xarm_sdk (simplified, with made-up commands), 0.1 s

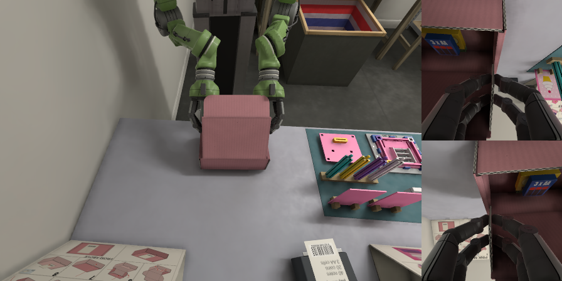R 475 -104 130, 76 -7 -64, 10 100 1, 0, tips 18 -8 146, 18 6 146, -18 6 146, -18 -8 146. L 488 98 132, 77 -4 -64, 4 100 -1, 0, tips 18 7 146, 18 -6 147, -18 -7 146, -18 6 146. Base. Camera 870 -87 661, -55 1 -84, 3 100 -1
right.set_servo_cartesian([475.4, -104.1, 130.4, 178.7, 49.9, 173.4])
right.set_gripper_position(0)
right.move_thumb(18.0, -7.7, 146.4)
right.move_index(18.4, 5.5, 146.5)
right.move_middle(-18.4, 6.0, 146.1)
right.move_ring(-18.4, -7.6, 146.0)
left.set_servo_cartesian([488.3, 97.8, 131.6, -178.9, 50.3, 178.6])
left.set_gripper_position(0)
left.move_thumb(18.2, 7.2, 146.2)
left.move_index(18.4, -6.0, 146.5)
left.move_middle(-18.4, -7.2, 146.1)
left.move_ring(-18.4, 6.3, 146.0)
base.move(0.0, 0.0, 0.0)

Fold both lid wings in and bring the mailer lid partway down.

right.set_servo_cartesian([467.7, -104.1, 116.8, 177.9, 59.5, 173.2])
right.move_thumb(18.1, 6.0, 139.8)
right.move_index(18.4, -13.9, 136.4)
right.move_middle(-18.4, -12.9, 136.0)
right.move_ring(-18.4, 9.7, 137.2)
left.set_servo_cartesian([480.9, 99.7, 117.0, -178.3, 59.4, 179.1])
left.move_thumb(18.3, -5.8, 139.7)
left.move_index(18.4, 13.1, 136.5)
left.move_middle(-18.4, 10.9, 136.9)
left.move_ring(-18.4, -11.3, 136.6)
